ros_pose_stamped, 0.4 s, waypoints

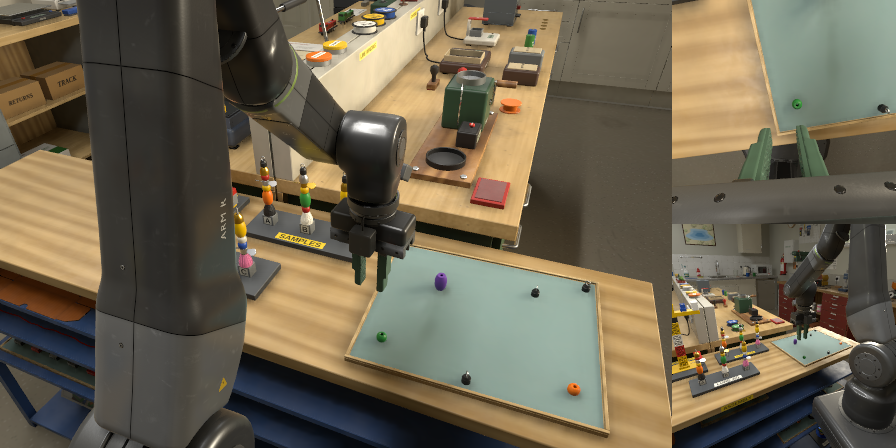R 445 43 134, 0 1 -100, 18 -98 -1, 25. Base. Camera -19 -256 624, 64 50 -58, 60 -80 -3
pose: {position: {x: 0.4452, y: 0.0431, z: 0.1336}, orientation: {x: -0.996, y: -0.088, z: 0.000, w: 0.003}}
gripper: {position: 0.0246}
base: {forward: 0.0000, left: 0.0000, turn_left: 0.000}

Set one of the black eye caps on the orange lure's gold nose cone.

pose: {position: {x: 0.4520, y: -0.0946, z: 0.0754}, orientation: {x: -0.997, y: -0.074, z: 0.001, w: 0.001}}
